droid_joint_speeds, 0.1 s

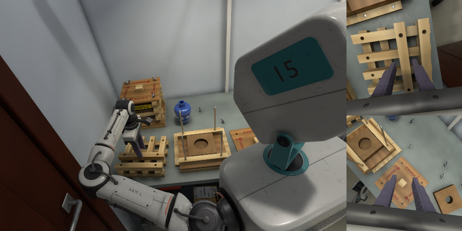R joints 124 61 -80 125 -70 96 -131, 377 -207 270, 36 13 -92, 34 -94 0, 40. L joints 106 49 -103 82 100 -91 -86, 523 324 102, 0 0 -100, -89 46 0, 42. Torso joints 271. Base. Camera -154 321 846, 73 -19 -66, -37 -92 -14

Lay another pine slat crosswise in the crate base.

[0.00, 0.00, 0.00, 0.00, 0.00, 0.00, 0.00, 0.69, -0.12, 0.02, -0.01, 0.05, -0.07, 0.12, 0.03, 0.67, 0.000, 0.000, 0.000, 0.00]
